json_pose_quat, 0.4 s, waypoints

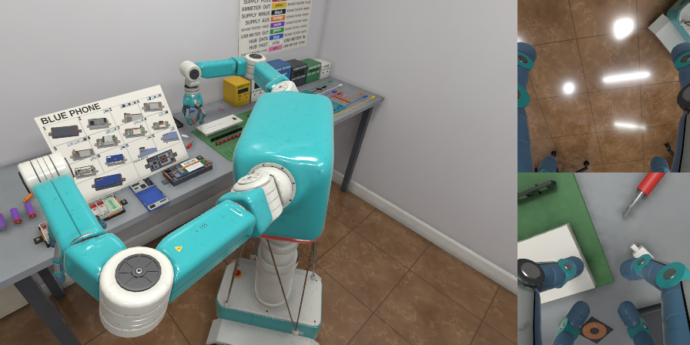R 452 -353 80, 0 1 -100, 98 -20 0, 44, tips 0 -31 123, 27 0 123, 0 27 124, -27 0 123. L 422 412 155, 0 0 -100, 0 -100 0, 126, tips 0 73 123, 73 0 123, 0 -73 123, -73 0 123. Base. Camera -12 762 729, 11 -78 -62, -98 -19 6
{"right": {"position": [0.452, -0.353, 0.080], "rotation": [0.002, -0.773, -0.634, -0.002], "gripper": 0.044, "thumb": [0.000, -0.031, 0.123], "index": [0.027, 0.000, 0.123], "middle": [0.000, 0.027, 0.124], "ring": [-0.027, 0.000, 0.123]}, "left": {"position": [0.422, 0.412, 0.155], "rotation": [0.000, 1.000, 0.000, -0.001], "gripper": 0.126, "thumb": [0.000, 0.073, 0.123], "index": [0.073, 0.000, 0.123], "middle": [0.000, -0.073, 0.123], "ring": [-0.073, 0.000, 0.123]}, "base": [0.000, 0.000, 0.000]}

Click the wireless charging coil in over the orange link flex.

{"right": {"position": [0.497, -0.437, 0.064], "rotation": [-0.003, -0.739, -0.674, -0.005], "gripper": 0.025, "thumb": [0.000, -0.021, 0.120], "index": [0.014, 0.000, 0.119], "middle": [0.000, 0.014, 0.119], "ring": [-0.014, 0.000, 0.119]}, "left": {"position": [0.422, 0.412, 0.156]}}
